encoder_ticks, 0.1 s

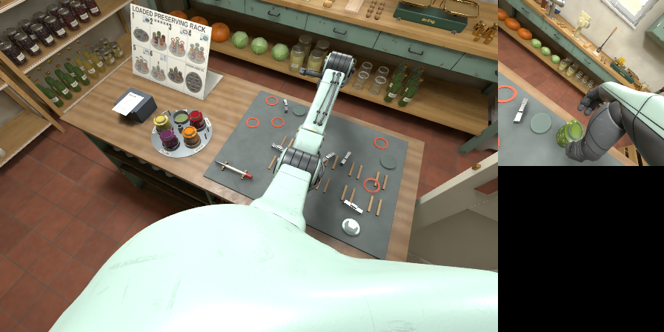R joints 41 46 61 0 -70 1, 682 -495 128, 0 1 -100, 75 -66 -1, 71, tips 19 11 149, 31 101 150, 8 102 150, -13 49 80. Torso joints 653. Head -17 60. Camera 94 -20 796, 48 -14 -87, -29 -96 0
2512,2574,2740,2047,1247,2055,71,19,11,149,31,101,150,8,102,150,-13,49,80,653,1859,2733

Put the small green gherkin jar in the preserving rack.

2521,2581,2701,2039,1286,2063,71,19,11,149,31,101,150,8,102,150,-13,49,80,653,1860,2733
